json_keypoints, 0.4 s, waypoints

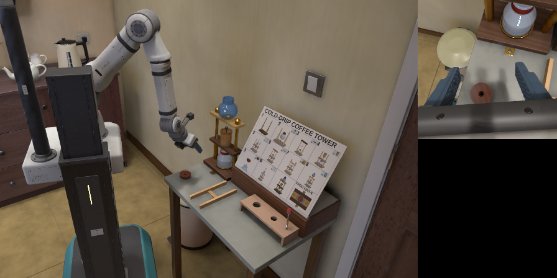R -6 -432 163, 39 -49 -78, -78 -63 0, 73. Base. Camera -1246 -141 929, 83 -25 -49, -27 -96 3
{"arm": {"points": [-52.7, -373.7, 256.5, 30.6, -402.8, 162.8, -41.8, -461.3, 162.7]}, "base": [0.0, 0.0, 0.000]}

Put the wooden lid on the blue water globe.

{"arm": {"points": [-55.3, -339.9, 147.9, 27.6, -362.0, 52.0, -41.4, -424.4, 51.9]}}
